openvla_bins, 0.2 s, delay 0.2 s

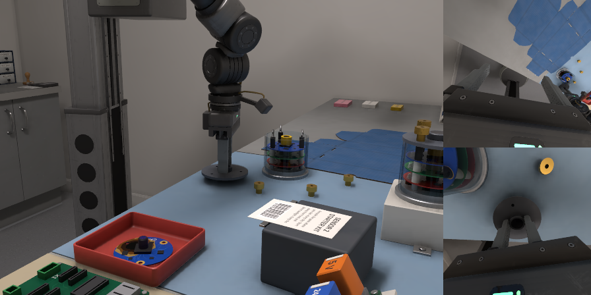R 7 36 928, -1 97 26, -19 25 -95, 31. L 356 -457 1253, -1 97 26, -18 25 -95, 110. Base. Camera 1130, 1 -97 -26

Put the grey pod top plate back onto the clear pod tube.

142 99 125 128 141 130 57 128 128 128 128 128 128 255 128 128 128
